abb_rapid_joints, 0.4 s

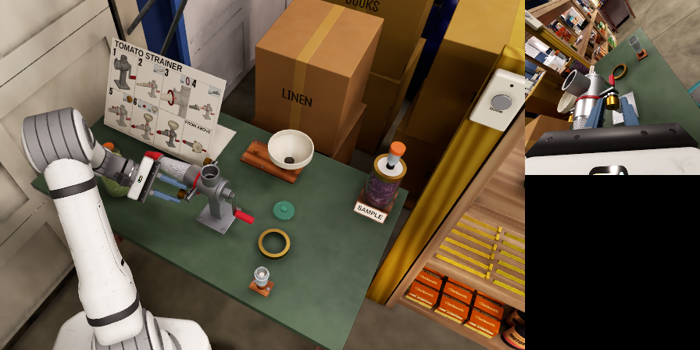R joints -25 36 115 -53 80 14, 479 6 155, -6 -90 -44, -76 33 -57, 30. Torso joints 489. Camera -137 -260 1111, 59 4 -81, 9 -100 2
MoveAbsJ [-25.4,36.5,114.7,-52.8,80.2,13.9], vmax, fine, tool0;
g_MoveTo 29.8;
Set_torso [489.3];

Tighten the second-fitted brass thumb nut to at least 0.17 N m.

MoveAbsJ [-26.3,36.7,116.0,-54.9,80.4,20.2], vmax, fine, tool0;
g_MoveTo 15.8;
